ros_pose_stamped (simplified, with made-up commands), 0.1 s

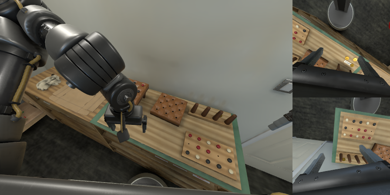R 342 -544 376, 0 0 -100, 0 100 0, 110. L 302 85 376, 0 0 -100, 0 100 0, 110. Base. Head 3 47. Camera 125 6 748, 68 4 -73, 6 -100 0
right_pose: {position: {x: 0.3417, y: -0.5437, z: 0.3758}, orientation: {x: 0.000, y: 1.000, z: 0.000, w: 0.001}}
right_gripper: {position: 0.1100}
left_pose: {position: {x: 0.3017, y: 0.0851, z: 0.3756}, orientation: {x: 0.000, y: 1.000, z: -0.001, w: 0.001}}
left_gripper: {position: 0.1100}
base: {forward: 0.0000, left: 0.0000, turn_left: 0.000}
head: {pan: 0.060, tilt: 0.826}

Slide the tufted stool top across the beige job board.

right_pose: {position: {x: 0.3452, y: -0.5447, z: 0.3741}, orientation: {x: 0.000, y: 1.000, z: 0.000, w: 0.000}}
left_pose: {position: {x: 0.3049, y: 0.0838, z: 0.3744}, orientation: {x: 0.000, y: 1.000, z: 0.000, w: 0.000}}
